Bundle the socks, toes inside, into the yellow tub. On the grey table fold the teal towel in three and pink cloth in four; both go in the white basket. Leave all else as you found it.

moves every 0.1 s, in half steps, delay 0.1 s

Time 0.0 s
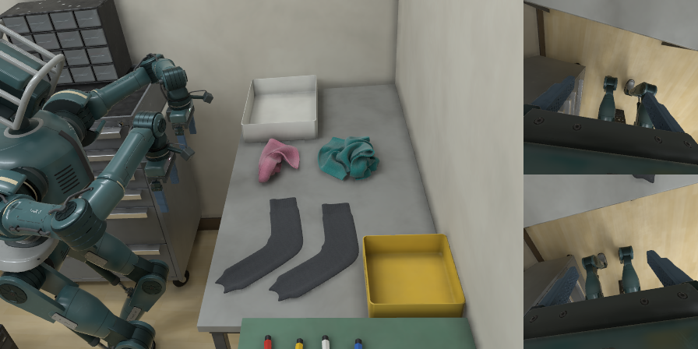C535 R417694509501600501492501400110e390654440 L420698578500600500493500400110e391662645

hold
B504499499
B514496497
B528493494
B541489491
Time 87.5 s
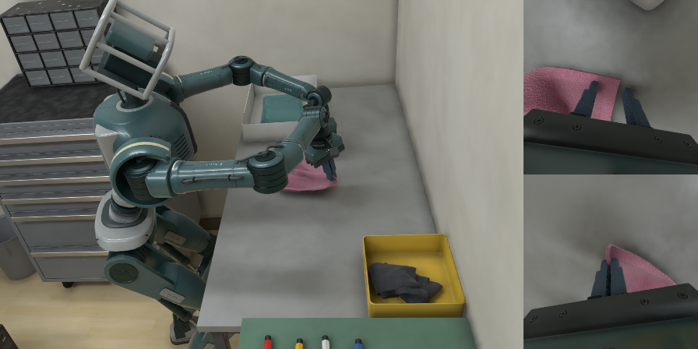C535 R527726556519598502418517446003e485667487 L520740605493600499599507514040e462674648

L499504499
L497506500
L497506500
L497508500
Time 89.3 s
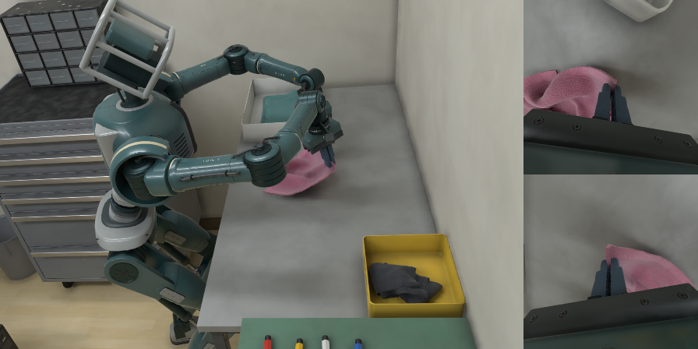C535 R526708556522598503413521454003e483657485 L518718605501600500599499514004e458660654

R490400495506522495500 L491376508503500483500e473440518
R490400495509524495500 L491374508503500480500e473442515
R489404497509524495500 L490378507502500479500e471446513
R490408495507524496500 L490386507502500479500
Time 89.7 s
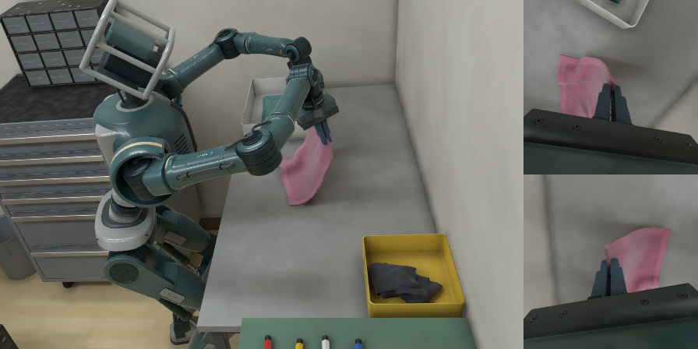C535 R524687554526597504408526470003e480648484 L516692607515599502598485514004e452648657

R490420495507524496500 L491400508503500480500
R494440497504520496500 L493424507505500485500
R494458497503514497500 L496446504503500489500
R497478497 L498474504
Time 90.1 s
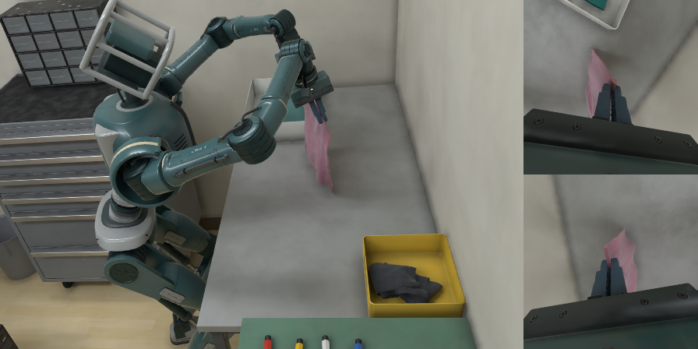C535 R522672554529596504406529485003e478641485 L514673608527596504595472513004e448641658

hold
hold
hold
hold
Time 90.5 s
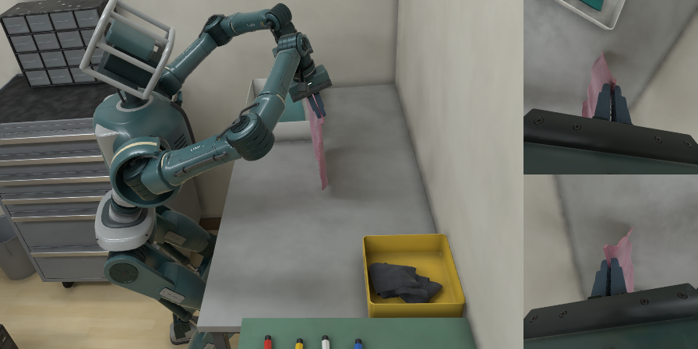C535 R521670554529596504405529487003e478641485 L514671608529596504595471513004e448640658

hold
L501502501
hold
hold
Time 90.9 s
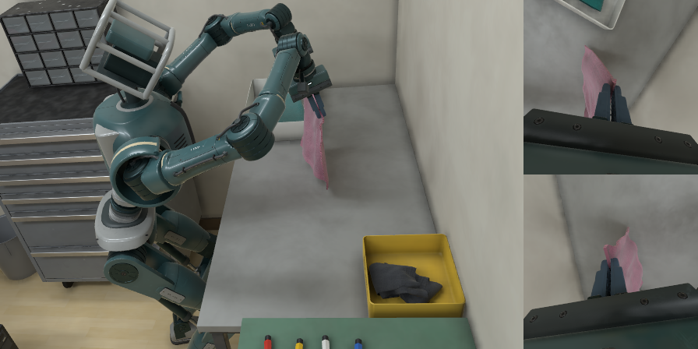C535 R521670554529596504405529487003e478641485 L514670608529596504595471513004e448640658

hold
hold
hold
R490516498 L489516500
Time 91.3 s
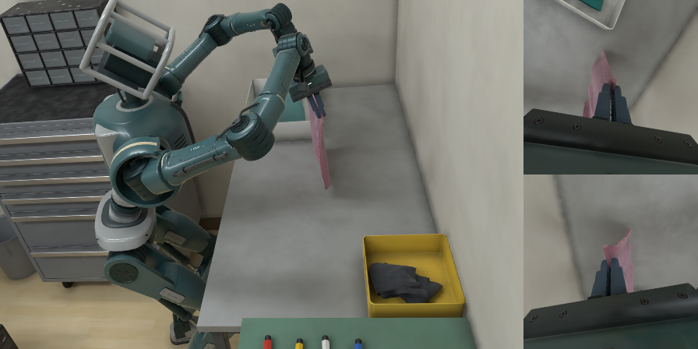C535 R521670554529596504405529487003e478641485 L514670608529596504595471513004e448640658

R475530496 L473528498
R453540494499502501500 L452538493499500501500
R434542491498502504500e495508469 L434542491498500504500
R420544491500500506500e492506466 L421544489500500506500
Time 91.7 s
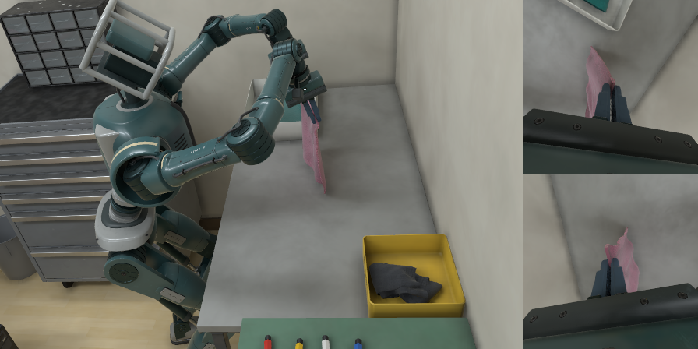C535 R514676553529596504405529487003e478643480 L507676607528596504595471513004e445643663

R415542489500500506500 L417542488500500506500
R415544489498500507500 L416542486500500506500
R418546489498500507500 L418544489498498507500
R428558491498500510500 L430558489497500511500e485514519
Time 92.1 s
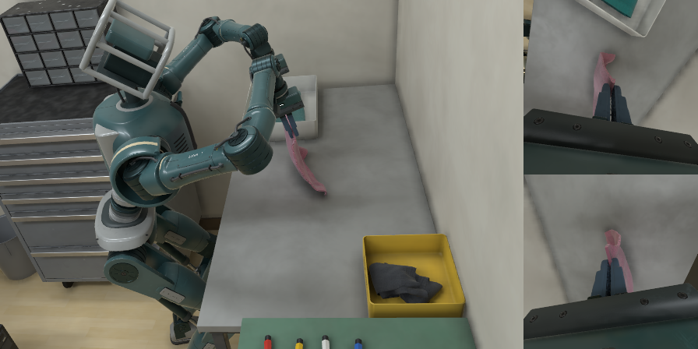C535 R497685551525597503404526487003e476645474 L490685605525597504596475513004e440645669

R441570493498500516500 L442572491497500514500
R451580494498500521500 L449582493498500518500
R453582494498500524500 L452582493498500524500
R453580494496500528500 L455578493495500530500
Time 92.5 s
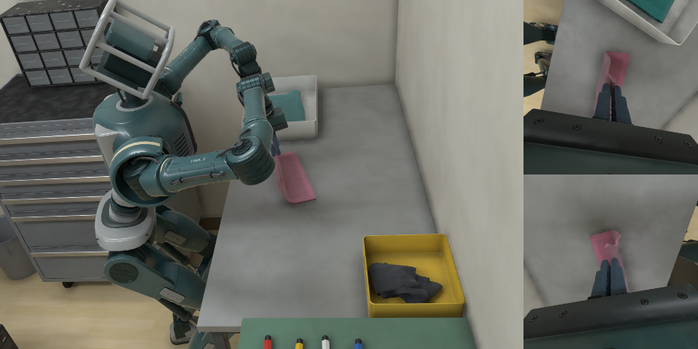C535 R485700549514599502402514487003e478652473 L477700603514599502598486514004e440651672

R456572494495500532500 L459572495495500532500
R466558496495500530500 L466558496496500528500
R477542497498500521500e504522502 L476542495498500521500
R487522498500500511500 L489522497498500513500
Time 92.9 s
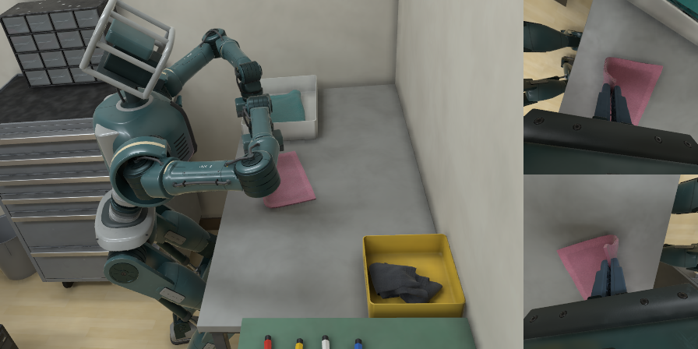C535 R477714548494600498401494487003e480660473 L470713602494600499599506514004e442658672

hold
L500500500
hold
hold
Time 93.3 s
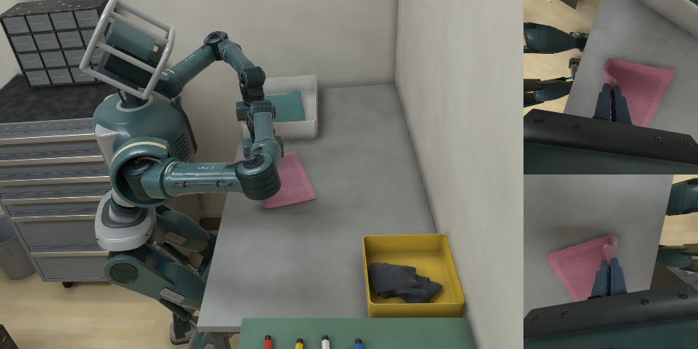C535 R476715548491600499401491487003e480660473 L469715602490600499599510514004e443659672

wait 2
R520506503500500503500 L515508505500500503500
R541516508498498507500 L535516508498498507500e509506495
R561526512498498510500 L556526513498498510500e517510486
R572534515500496511500 L566532515498496510500
